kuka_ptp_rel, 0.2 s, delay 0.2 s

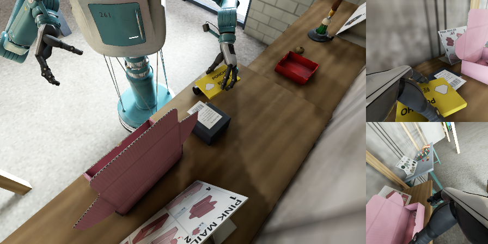R joints 57 32 -43 144 23 -106 150, 485 -96 1076, 59 72 -36, 59 -69 -42, 96, tips 15 -12 123, 21 106 124, 4 106 125. L joints -31 49 37 135 49 -55 58, 405 392 913, 32 -42 -85, -86 -51 -7, 89, tips 15 6 125, 21 -93 128, 4 -103 126. Torso joints 266. Base. Camera 977 239 1516, -53 2 -85, 4 100 -1

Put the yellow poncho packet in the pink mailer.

L: PTP_REL {A1 17.37, A2 0.95, A3 -18.33, A4 -1.40, A5 -8.02, A6 -7.03, A7 8.45}
L: GRIP(74.5)
